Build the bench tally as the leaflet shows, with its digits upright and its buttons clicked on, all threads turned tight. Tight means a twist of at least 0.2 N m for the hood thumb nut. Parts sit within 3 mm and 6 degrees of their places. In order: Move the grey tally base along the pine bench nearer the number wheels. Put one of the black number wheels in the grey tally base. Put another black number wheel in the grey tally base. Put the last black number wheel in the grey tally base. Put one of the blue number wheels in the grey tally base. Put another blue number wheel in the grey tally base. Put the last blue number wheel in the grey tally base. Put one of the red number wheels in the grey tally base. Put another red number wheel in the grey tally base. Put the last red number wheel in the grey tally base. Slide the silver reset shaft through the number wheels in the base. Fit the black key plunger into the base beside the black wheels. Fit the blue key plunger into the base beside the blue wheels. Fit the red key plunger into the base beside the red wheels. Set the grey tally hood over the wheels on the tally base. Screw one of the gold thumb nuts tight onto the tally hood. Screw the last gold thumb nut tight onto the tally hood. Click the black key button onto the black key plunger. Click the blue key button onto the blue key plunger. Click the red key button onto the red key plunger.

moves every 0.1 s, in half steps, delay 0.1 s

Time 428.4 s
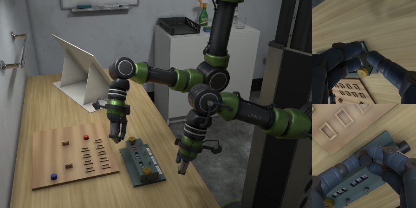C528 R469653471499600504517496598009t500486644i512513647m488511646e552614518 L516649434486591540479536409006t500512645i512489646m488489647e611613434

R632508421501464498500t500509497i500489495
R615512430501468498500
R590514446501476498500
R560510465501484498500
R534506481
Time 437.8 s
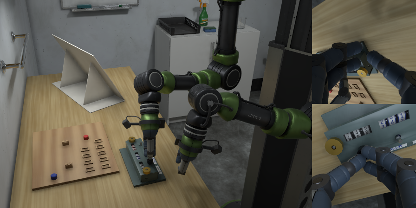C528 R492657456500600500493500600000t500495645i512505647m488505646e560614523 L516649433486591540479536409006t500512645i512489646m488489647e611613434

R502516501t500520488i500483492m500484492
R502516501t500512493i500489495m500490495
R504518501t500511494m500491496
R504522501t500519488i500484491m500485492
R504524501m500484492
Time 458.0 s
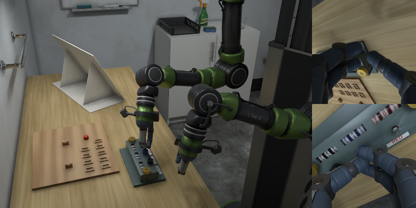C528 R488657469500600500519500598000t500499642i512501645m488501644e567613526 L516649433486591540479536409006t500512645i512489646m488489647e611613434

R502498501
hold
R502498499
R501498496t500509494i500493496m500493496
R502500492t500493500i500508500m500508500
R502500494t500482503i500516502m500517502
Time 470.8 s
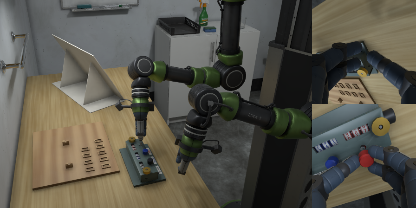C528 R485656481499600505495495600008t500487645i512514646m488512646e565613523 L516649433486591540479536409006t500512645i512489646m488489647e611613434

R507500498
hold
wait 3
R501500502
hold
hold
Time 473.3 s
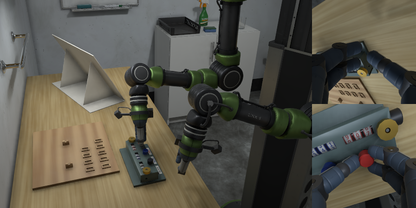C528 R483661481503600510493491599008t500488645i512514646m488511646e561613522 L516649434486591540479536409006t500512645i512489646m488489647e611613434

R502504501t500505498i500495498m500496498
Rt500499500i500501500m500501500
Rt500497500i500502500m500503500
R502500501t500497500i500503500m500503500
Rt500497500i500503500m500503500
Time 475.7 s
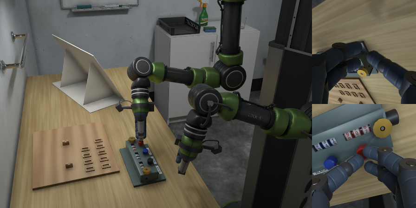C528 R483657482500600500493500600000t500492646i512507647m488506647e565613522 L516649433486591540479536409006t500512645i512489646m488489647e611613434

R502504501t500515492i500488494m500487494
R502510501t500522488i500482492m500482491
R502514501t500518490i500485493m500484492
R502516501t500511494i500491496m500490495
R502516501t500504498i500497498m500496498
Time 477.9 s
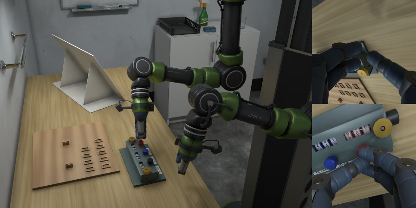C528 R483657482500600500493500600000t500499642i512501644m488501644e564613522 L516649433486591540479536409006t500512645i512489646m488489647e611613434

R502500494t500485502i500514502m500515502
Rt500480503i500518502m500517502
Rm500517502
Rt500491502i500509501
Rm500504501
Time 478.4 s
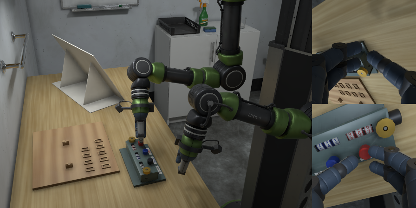C528 R483657481500600500493500600018t500481645i512516646m488516646e564613522 L516649433486591540479536409006t500512645i512489646m488489647e611613434

Rm500501500
R502508501
R502518501t500501500
R502528501i500499500m500499500
R502530501
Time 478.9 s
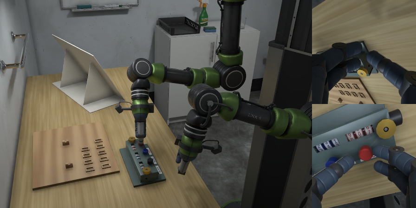C528 R483659481500600500493500600024t500479645i512520647m488520647e564613522 L516649434486591540479536409006t500512645i512489646m488489647e611613434

R502522501
hold
hold
Rt500504500i500496500m500496500
Rt500505500i500495500m500495500
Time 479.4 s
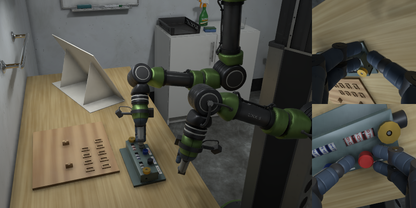C528 R483662481500600500493500600022t500480645i512519647m488519647e565613522 L516649434486591540479536409006t500512645i512489646m488489647e611613434

Ri500495500m500495500
Rt500505500i500495500m500495500
Rt500505500i500495500m500495500
Rt500499500i500495500m500499500
Rt500504498i500497498m500496498
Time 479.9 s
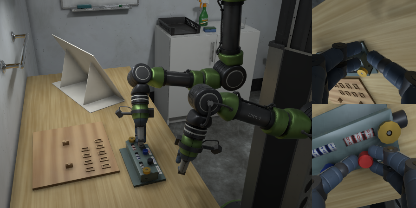C528 R483662481500600500493500600011t500485646i512513647m488513647e565613522 L516649434486591540479536409006t500512645i512489646m488489647e611613434

Rt500509496i500494497m500493497
Rt500514494i500491496m500490496
hold
Rm500490496
Rt500511496i500490496
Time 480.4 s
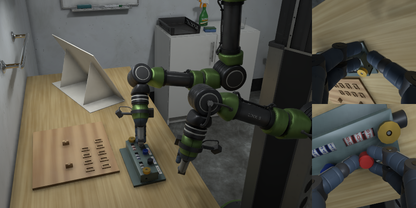C528 R483662481500600500493500600008t500487644i512512646m488512646e565613522 L516649434486591540479536409006t500512645i512489646m488489647e611613434

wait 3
R502496499
R502494499
hold
R502492501
hold
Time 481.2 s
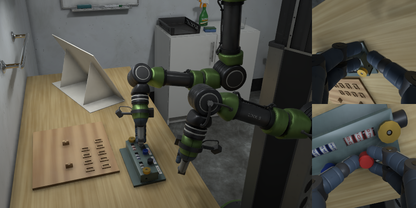C528 R483662481500600500493500600008t500487645i512512646m488512646e565613522 L516649434486591540479536409006t500512645i512489646m488489647e611613434

hold
hold
R502498501
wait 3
R502498501
hold
hold
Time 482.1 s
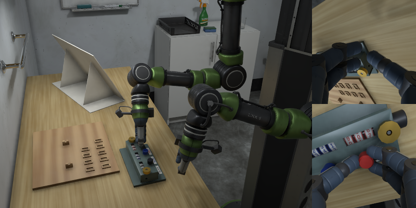C528 R483662481500600500493500600008t500487645i512512646m488512646e565613522 L516649434486591540479536409006t500512645i512489646m488489647e611613434

hold
R502496501t500508497i500494498m500493498 L502480501t500505500i500494500m500494500
R502494501t500502499i500498499m500498499 L502462501t500514500i500486500m500486500
Rt500499500i500501500m500501500 L502464501t500521500i500479500m500479500
R502492501t500498500i500502500m500502500
R502490501t500497500i500503500m500503500
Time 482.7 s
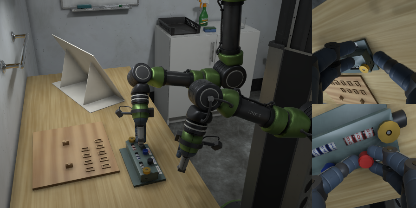C528 R483662481500600500493500600011t500485645i512513647m488514647e565613522 L516645433486591540479536409037t500528646i512474647m488474647e610612434

R502484499t500501500i500500499m500500499 L502496501
R504468499t500495500i500505500m500505500 Lm500498500
R505446497t500487500i500513500m500513500
R508416494t500483500i500518500m500517500
R511392489t500487500i500514500
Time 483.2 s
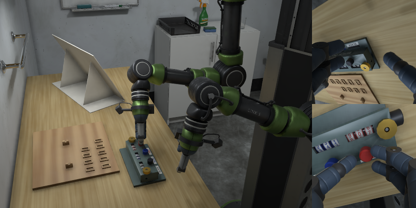C528 R483657481500600500493500600023t500479645i512519647m488519647e564613522 L516644434486591540479536409050t500534645i512467647m488467647e610612434

R520378481m500508500
R526378472
R532400467
R532426465
R526458474
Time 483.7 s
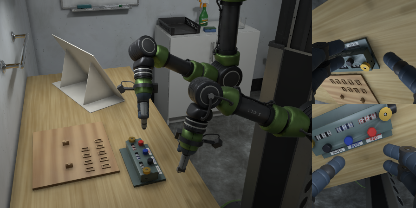C528 R487635477500600500493500600049t500466645i512533646m488533647e560614521 L516644434486591540479536409050t500534645i512467646m488467647e610612434

hold
hold
hold
hold
hold
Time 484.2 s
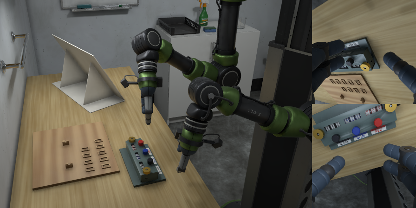C528 R490630473500600500493500600049t500466645i512533646m488533647e559614521 L516644434486591540479536409050t500534645i512467646m488467647e610612434

hold
hold
hold
hold
hold
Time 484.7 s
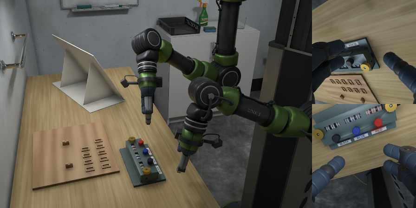C528 R490630473500600500493500600049t500466645i512533646m488533647e559614521 L516644434486591540479536409050t500534645i512467646m488467647e610612434

done
